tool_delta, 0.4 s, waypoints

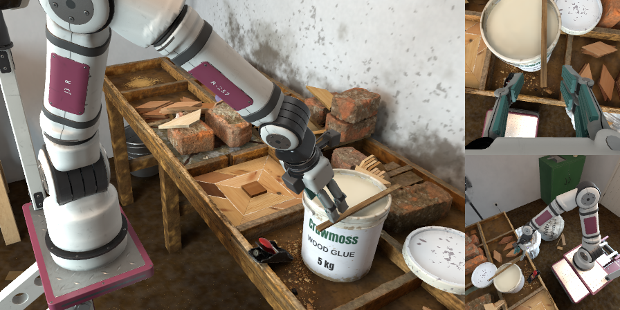R 189 540 717, 41 86 31, 60 0 -80, 60. Camera 818, 1 52 85, 100 -1 0

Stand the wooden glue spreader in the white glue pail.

R490502540499501501500
